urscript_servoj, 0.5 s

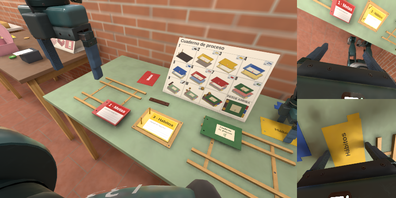R joints 87 29 -106 34 -85 83 -75, 606 -390 18, -8 -15 -99, -99 16 6, 110. L joints -9 121 42 119 -48 98 -133, 304 284 322, 0 0 -100, 0 -100 0, 110. Torso joints 352. Base. Head 21 41. Camera 108 30 467, 70 26 -66, 35 -94 0
servoj([1.5099, 0.5069, -1.8572, 0.6014, -1.4792, 1.4468, -1.3147]) # right
rq_move(0) # right
servoj([-0.1536, 2.1083, 0.7302, 2.0832, -0.8357, 1.7173, -2.3286]) # left
rq_move(0) # left
set_torso([0.352])
set_base([0.000, 0.000, 0.0000])
set_head([0.3598, 0.7230])

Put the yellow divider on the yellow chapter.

servoj([1.5029, 0.6407, -1.8069, 0.7690, -1.4382, 1.3458, -1.2852]) # right
servoj([-0.1540, 2.1093, 0.7306, 2.0829, -0.8354, 1.7171, -2.3285]) # left
set_base([0.000, 0.000, -0.0002])
